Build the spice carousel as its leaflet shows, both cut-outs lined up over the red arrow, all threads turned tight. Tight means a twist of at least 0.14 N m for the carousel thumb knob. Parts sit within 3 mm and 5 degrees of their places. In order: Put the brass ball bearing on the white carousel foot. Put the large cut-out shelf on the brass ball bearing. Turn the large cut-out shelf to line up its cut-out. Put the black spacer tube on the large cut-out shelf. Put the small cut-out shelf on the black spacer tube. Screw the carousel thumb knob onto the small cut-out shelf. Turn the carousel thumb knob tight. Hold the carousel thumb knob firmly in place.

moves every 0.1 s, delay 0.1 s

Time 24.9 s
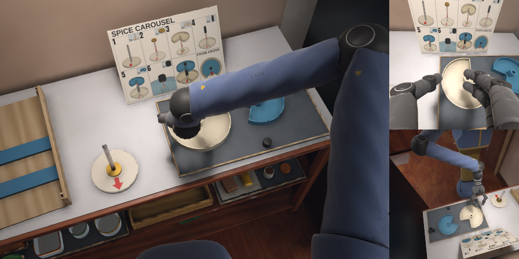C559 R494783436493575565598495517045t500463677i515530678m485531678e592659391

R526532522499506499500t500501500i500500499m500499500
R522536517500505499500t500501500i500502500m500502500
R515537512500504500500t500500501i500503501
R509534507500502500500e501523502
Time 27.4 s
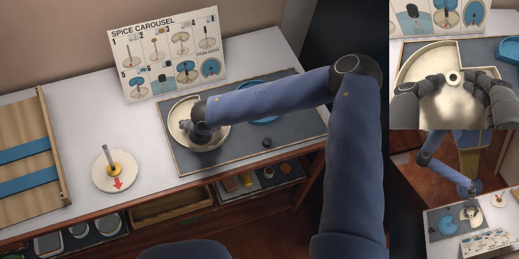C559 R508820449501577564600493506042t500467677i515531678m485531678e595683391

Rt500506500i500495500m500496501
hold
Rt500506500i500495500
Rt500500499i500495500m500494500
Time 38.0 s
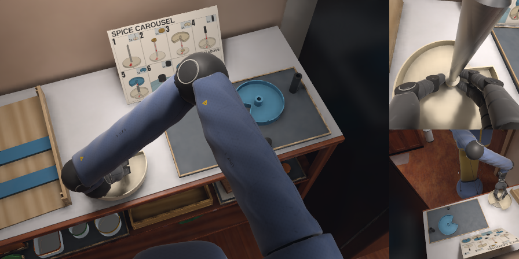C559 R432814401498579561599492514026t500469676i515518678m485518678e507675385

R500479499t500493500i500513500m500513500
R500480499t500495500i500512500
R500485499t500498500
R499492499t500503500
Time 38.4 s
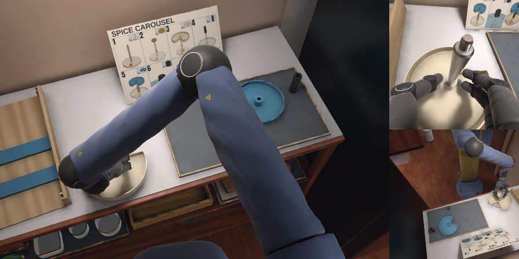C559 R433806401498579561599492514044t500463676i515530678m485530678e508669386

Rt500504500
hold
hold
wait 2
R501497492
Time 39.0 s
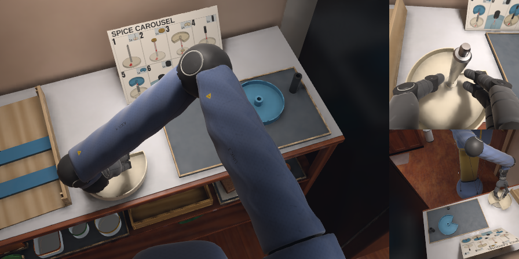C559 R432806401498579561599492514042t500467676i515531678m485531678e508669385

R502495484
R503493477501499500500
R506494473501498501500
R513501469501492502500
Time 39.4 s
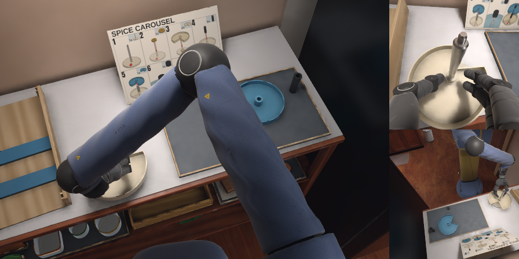C559 R433804394497579562599492515042t500467676i515531678m485531678e506667385

R520507471500486504500e523498509
R524507487500482505500e542488514
R524503506500482506500e564484518
R523500517499481506500e582489521
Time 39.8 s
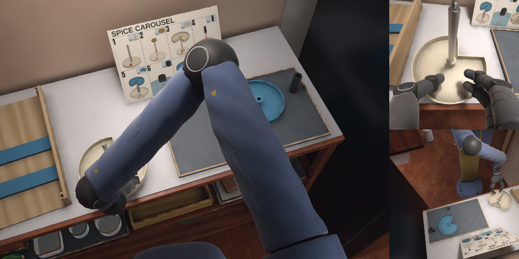C559 R440806386483578561595496531042t500467676i515531678m485531678e514665387

R518498520499481506500e587489517
R513496521499482506500e583491512
R508497520498482506500e576493507
R505496523497480507500e570494503
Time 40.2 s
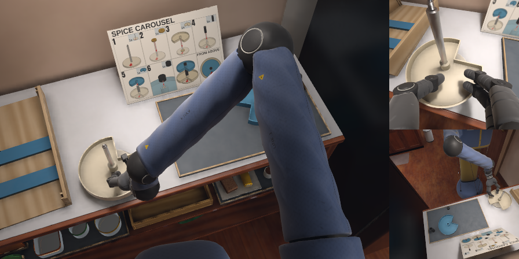C559 R447806394461576552583504556042t500467676i515531678m485532678e550659394

R501496530497477508500
R497496536497474509500
R490500538496475508500e552522499
R485504534497478507500e545539500
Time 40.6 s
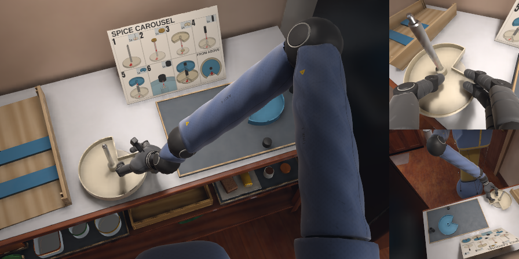C559 R447806407441573533560513579042t500467676i515531678m485532678e572661394

R489512522498487505500e534546500
R496515509499494503500e524541500
R503514496e517530499
R508507490e514516499
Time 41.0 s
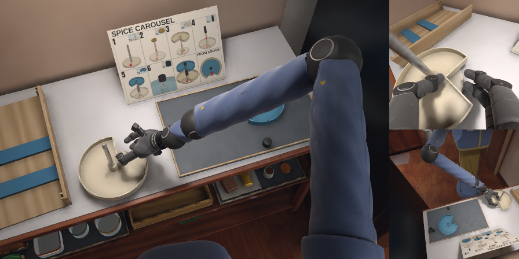C559 R443811414433571521546518587042t500467676i515531678m485532678e581673394

R512505485
R511500483
R510500481
R508499481
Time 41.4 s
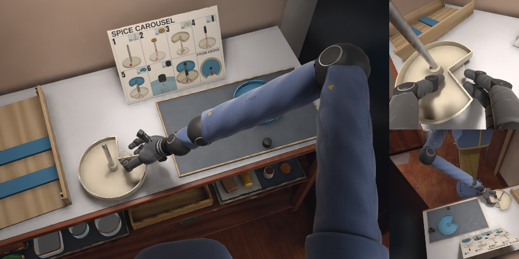C559 R448813408432571521546518587042t500467676i515531678m485532678e586677393

R506498480
R504499478
R502499478
R500499477e500502501
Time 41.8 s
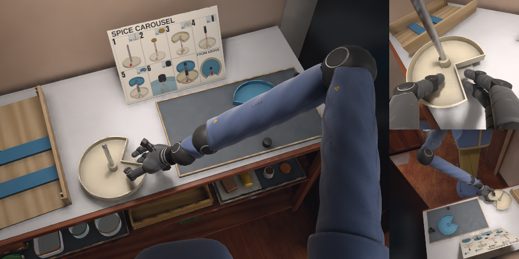C559 R451813399432570521546518587042t500467676i515531678m485532678e590678392

R499499478e498501501
R497499478
R495498479
R492499478
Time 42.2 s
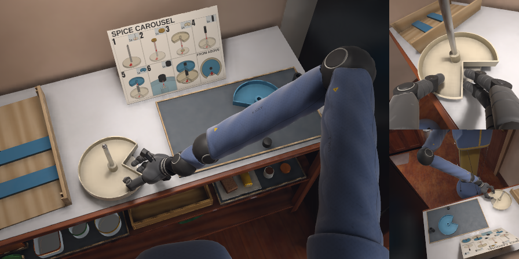C559 R450813391432570521546518587042t500467676i515531678m485532678e589679393

R491499480
R489499480
R487499481
R486500482
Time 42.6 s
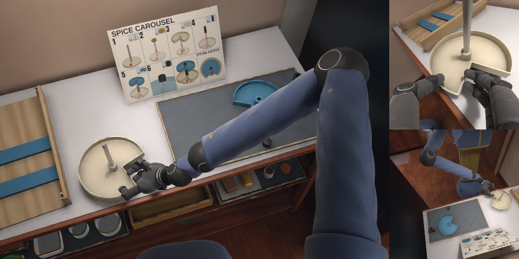C559 R447813382432571521545518587042t500467676i515531678m485532678e584681394

R484499484
R483499485e480501503
R482499487e481501503
R481499488
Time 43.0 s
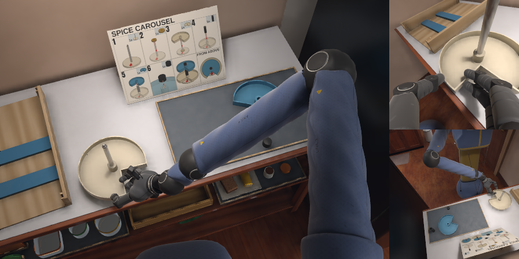C559 R441813377432571521546518587042t500467676i515531678m485532678e579682394

R480498491
R479498493
R479499494
R481499496
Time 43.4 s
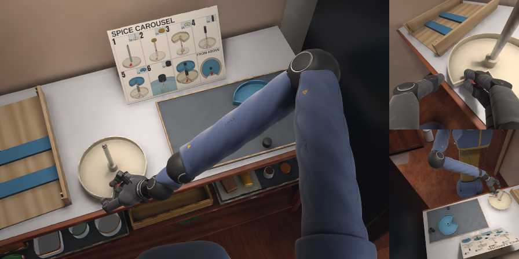C559 R433813373432571521546518587042t500467676i515531678m485532678e570684395

R484499498
R488499498
R493499498
hold
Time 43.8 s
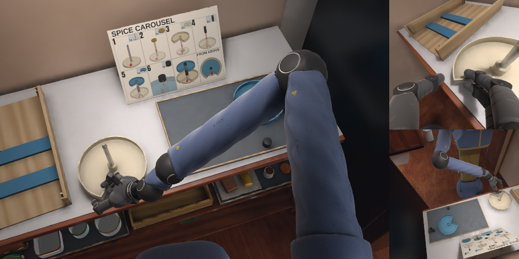C559 R426813373432571520545518587042t500467676i515531678m485532678e564685396

hold
hold
R502491499
R505483500
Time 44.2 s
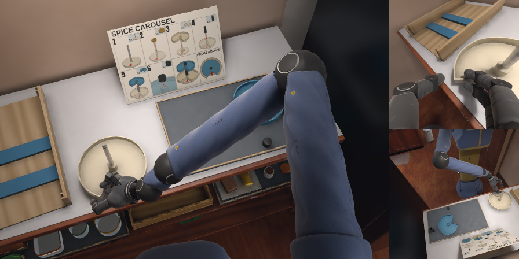C559 R426812373432570520545518587042t500467676i515531678m485532678e564684396

R514480506501501500500e517481500
R524483513501502500500
R535487520501504500500
R542492524501506500500
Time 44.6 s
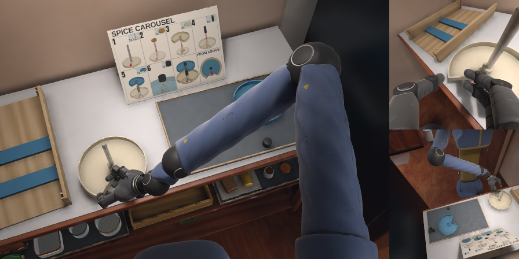C559 R436805378433570523548518586042t500467676i515531678m485532678e575677395

R546493528501508500500e546491493
R546494528502509500500e547493491
R545494528502509500500e544493490
R545495527502509500500e546497488
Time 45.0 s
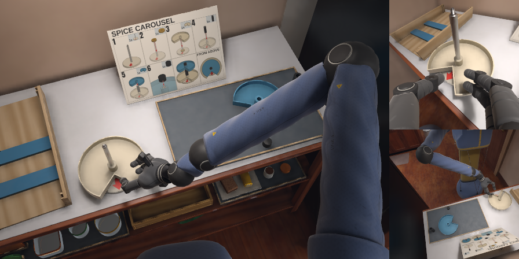C559 R453804388435569532557516581042t500467676i515531678m485532678e590674393

R545493528503510500500e544496487
R546498526502511500500e541501486
R545495527502512500500e538496486
R545495528503512500500e541500484
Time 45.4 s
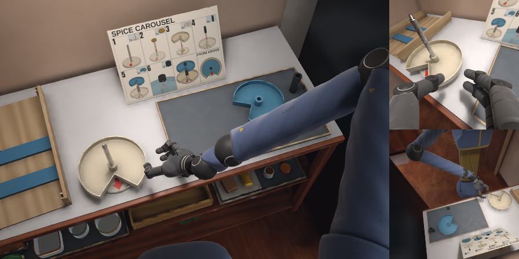C559 R476801402442568544570514570042t500467676i515531678m485532678e611672386

R545496527503513500500
R545495527503513500500e560532471
R545495527503513499500e558533470
R549497528503513499500e543517474
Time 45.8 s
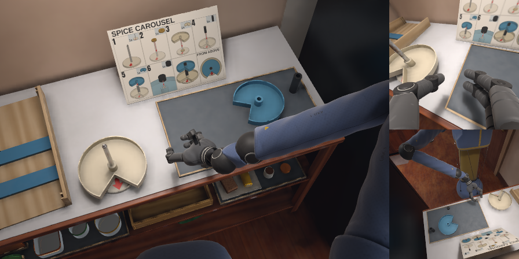C559 R496800414451567556581512557042t500467676i515531678m485532678e633680375

R544495528504513499500e527501483
R543496527503514499500e524499485
R544497527503514499500e523500485
R545494529503514499500e521497486
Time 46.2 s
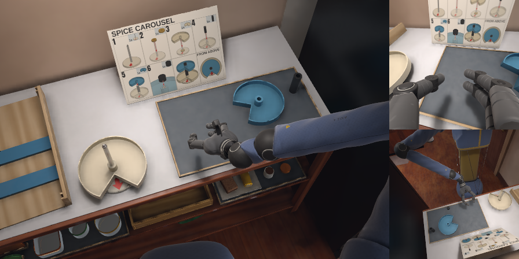C559 R515798426463564567591509541042t500467676i515531678m485532678e643680368

R545496528503513498500e524508482
R545494528503513498500e526514479
R546496527503513498500e520510482
R545495528503513499500
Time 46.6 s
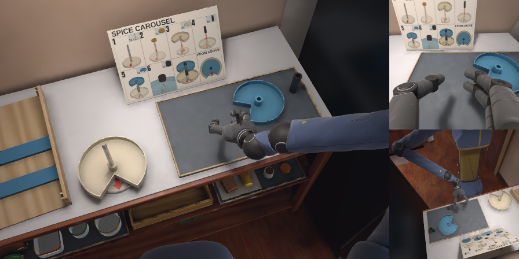C559 R533797437476563574596506526042t500467676i515531678m485532678e651682362

R544495528502513498500
R544495527502513498500
R545494528502512498500
R545496528502511498500e508498493
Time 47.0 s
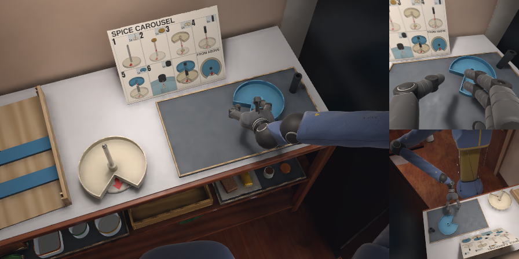C559 R555795451493560579600504506042t500467676i515531678m485532678e658682356

R545495528502511498500e506497495
R545495528502510498500e506498494
R545496528502509498500e507500494
R545497528501509498500e505502495
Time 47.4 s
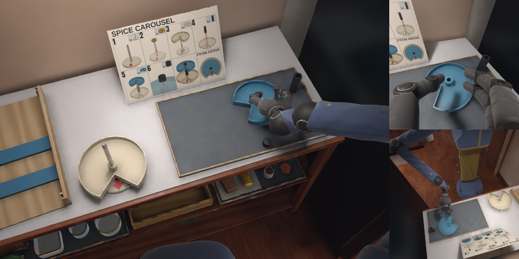C559 R575794463505558581600502493042t500467676i515531678m485532678e661681353

R544497527501508499500e505501495
R543497526501507499500e505500496
R538499523501505499500e503502496
R531500519e504501497
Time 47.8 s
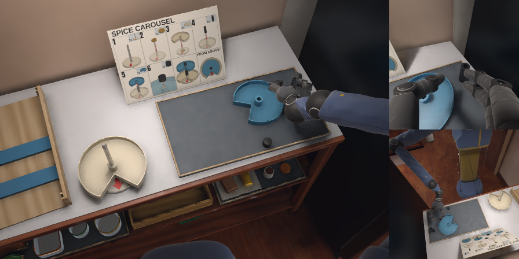C559 R592794473513558581599501484042t500467676i515531678m485532678e662681352

R523502513
R515502508
R506501503
hold
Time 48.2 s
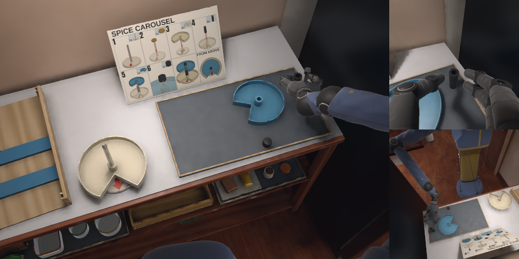C559 R601796479514557581598500483042t500467676i515531678m485532678e664681350

hold
hold
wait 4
R499504503t500496501i500504500m500504500
R500510508
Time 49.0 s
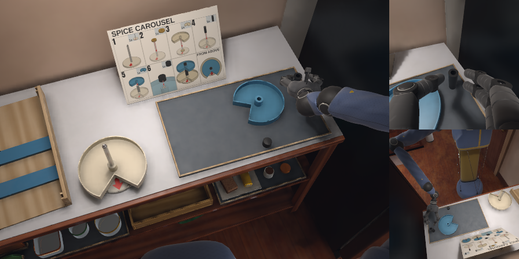C559 R601796479514557581598500483042t500467676i515531678m485532678e663681351

R501515513t500497500
R503518515
R503520515
R502521512
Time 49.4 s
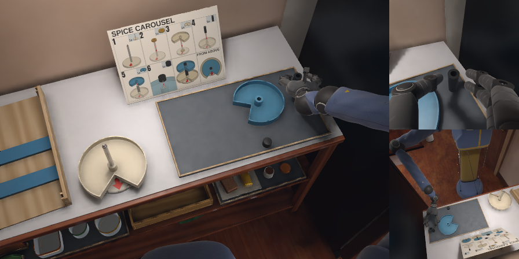C559 R602803485514557581598500483049t500464677i515535678m485536678e659685355

R501520508
R500520502
R499515499
R499510499
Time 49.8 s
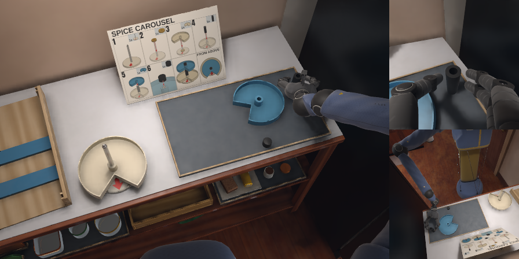C559 R603812488514557581598500483049t500463677i515535678m485536678e656689358

R499504499
hold
hold
hold
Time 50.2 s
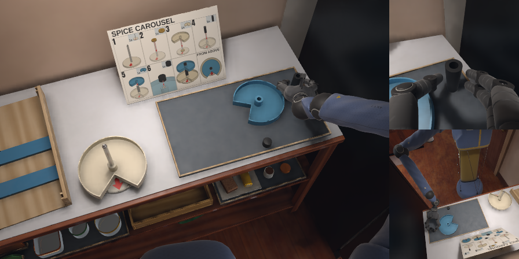C559 R602815488514557581599500483049t500463677i515535678m485536678e654691359

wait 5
Rt500505500i500494500m500494500
hold
Rt500505500i500494500m500494500
Rt500505500i500494500m500494500
Rt500505500i500494500m500494500
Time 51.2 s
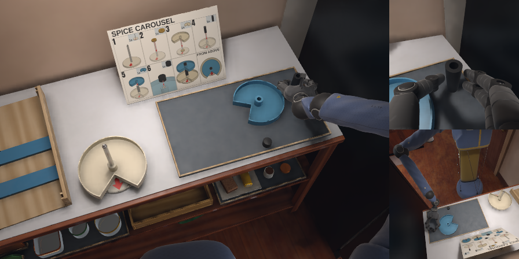C559 R602815488514557581599500483039t500468677i515530678m485530678e654691359

Rt500505500i500494500m500494500
Rt500505500i500494500m500494500
Rt500505500i500494500m500494500
Rt500499500i500499500m500494500
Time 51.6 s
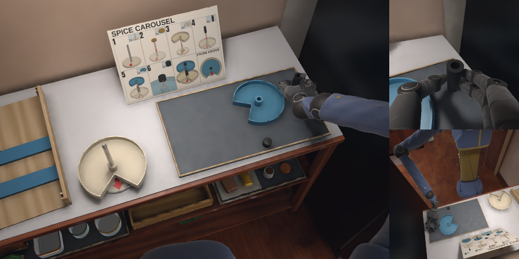C559 R602815488514557581599500483027t500474677i515523679m485523678e654691359

Rt500503499i500497499m500498499
Rt500509497i500493498m500495498
Rt500513496i500491497m500493497
R499497499
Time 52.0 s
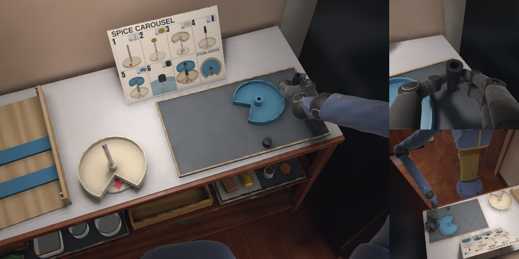C559 R602815488514557581599500483024t500475677i515522679m485521678e654691359

R500495499i500491497
R500492499m500493498
R499490499i500490497
R499487499
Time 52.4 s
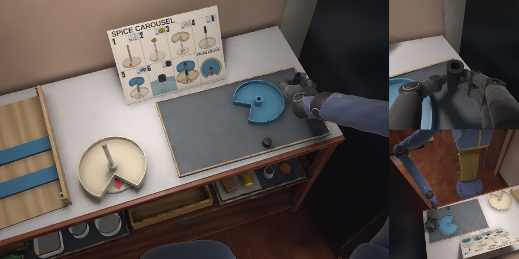C559 R603813488514557581599500483023t500475676i515522679m485520678e655690358

R499484499t500511496e502493499
R499482499t500513496i500489496m500492497e502492499
R499483499t500514495i500487496m500490497
R499487499t500515494i500487495m500490496
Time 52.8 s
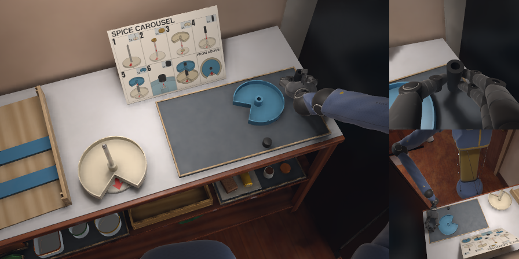C559 R602807489514557581599500483022t500476676i515522679m485520678e657686357

hold
R499497499t500514495
hold
hold
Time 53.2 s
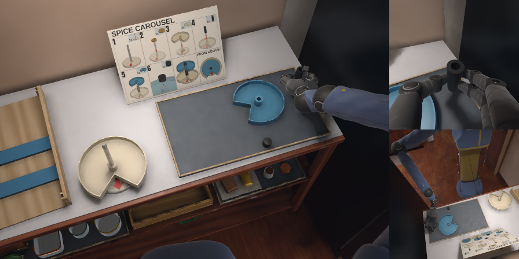C559 R603805489514557581598500483022t500476676i515522678m485519678e657686357

R491495495
R483493490
R473491485
R468489482500499499500
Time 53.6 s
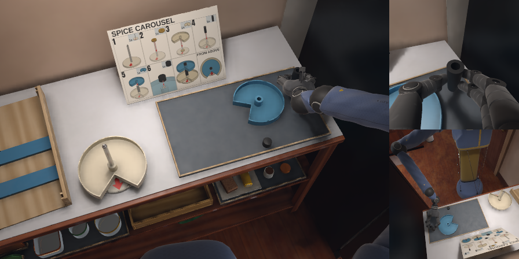C559 R597804485514557581598500483022t500476676i515522678m485519678e657685357

R459487478500497499500
R455486476499496500500e493494508
R453485474499495500500
R453485474500495500500
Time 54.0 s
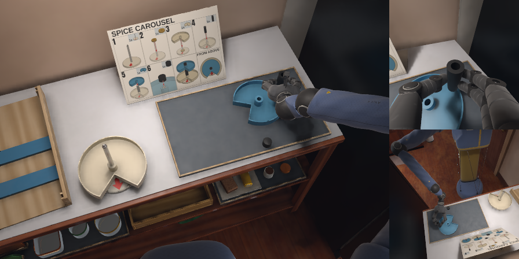C559 R579799476510558581599500488022t500476676i515522678m485519678e654683359

R452485474500494500500
R452485474500494500500
R453485474499493500500
R452486474499493500500
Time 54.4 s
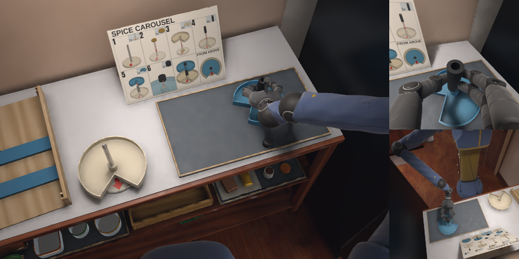C559 R561794467504558582600500496022t500476676i515522678m485519678e652682362

R452485474500493499500e486495513
R452485474500492499500e486494513
R453485475499492500500e486496511
R453486474499492500500e485497512
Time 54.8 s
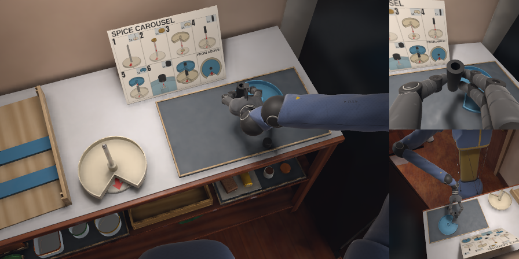C559 R541788456495558581600499507022t500476676i515522678m485519678e646680366

R453485474500492500500e483496512
R452485474500492500500
R453487474499492500500
R452485474499491500500
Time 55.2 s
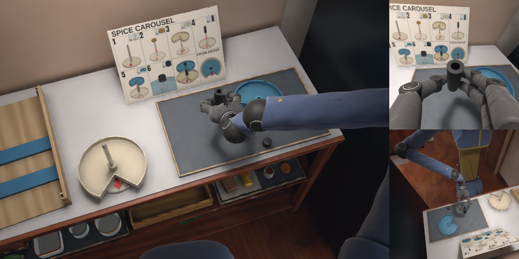C559 R519783445485559579598499519022t500476676i515522678m485519678e636679373

R452485474500491500500
R452485474500492499500e472495515
R452485474499492499500e469493515
R452485474499492500500e470492515
